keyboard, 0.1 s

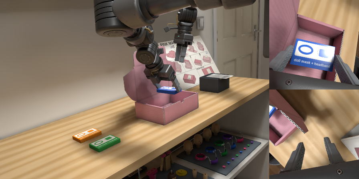R 198 188 1220, -23 97 -6, -24 0 97, 44. L 114 273 1033, 38 81 45, 76 0 -65, 88. Base. Camera 384, -2 25 97, 100 9 0

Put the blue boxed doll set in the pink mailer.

L> d6 f13 w7 e1 x2
